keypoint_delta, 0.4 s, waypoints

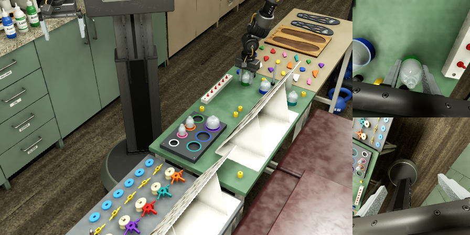R -399 633 1220, 0 100 0, -99 0 -12, 110. L 319 1099 1606, 0 100 1, -82 0 57, 42. Base. Camera 1125, -2 64 77, 100 2 0

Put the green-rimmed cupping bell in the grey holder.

R500500500 L491483489508500494491499506 B500500500
